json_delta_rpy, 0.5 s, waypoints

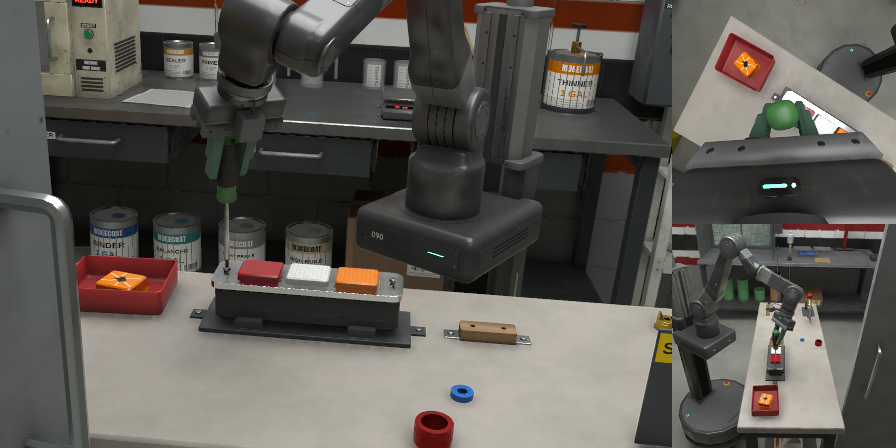R 595 -41 232, -15 -38 -91, -94 35 1, 33. Base. Camera 1318 695 546, -75 -56 -36, -62 79 5

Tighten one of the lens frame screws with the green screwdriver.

{"arm": {"position": {"x": -0.8, "y": -1.6, "z": 7.0}, "rotation": {"roll": 0.0, "pitch": -0.5, "yaw": 12.8}, "grip": 0.21}, "base": {"forward": 0.4, "left": -0.6, "turn_left": 0.0}}
